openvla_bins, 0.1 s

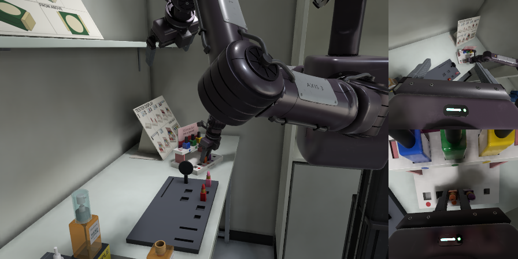R 49 139 1322, -27 84 47, 62 -23 75, 26. L -71 -208 745, -27 38 88, 78 -45 44, 110. Base. Camera 559, 0 -96 -29

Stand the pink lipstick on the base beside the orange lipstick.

128 128 128 128 128 128 60 128 128 128 128 128 128 255 128 128 128
